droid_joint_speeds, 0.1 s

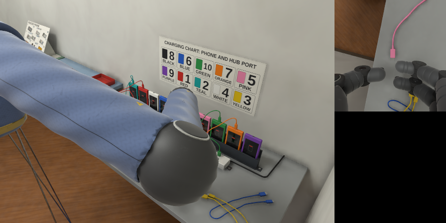R joints 53 74 -79 119 -79 -24 116, 488 -512 922, -4 -11 -99, 96 29 -7, 14, tips 0 -20 158, 15 17 159, -15 16 160. Torso joints 913. Base. Camera 39 -950 1661, 58 61 -54, 73 -69 1

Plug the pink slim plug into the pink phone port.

[-0.12, -0.12, -0.06, -0.03, 0.12, -0.17, -0.17, 0.90, 0.000, 0.000, 0.000, 0.000, 0.000, 0.000, 0.000, 0.000, 0.000, 0.000, 0.000, 0.000, 0.00]
